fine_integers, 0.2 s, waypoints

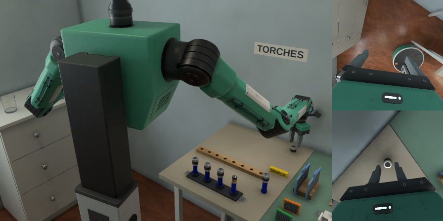R 653 -523 835, 1 0 -100, -71 -70 -1, 41. L 453 478 993, 0 0 -100, 0 -100 0, 110. Base. Camera -763 -580 1661, 79 42 -44, 45 -89 -4
65290,-52288,83481,-28942,12130,-121,4074,45281,47849,99340,31407,0,-30,11000,0,0,0

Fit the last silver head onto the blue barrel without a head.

65307,-52296,83473,-28946,12124,-98,4074,45327,47860,99316,31398,0,-54,11000,-6,0,1
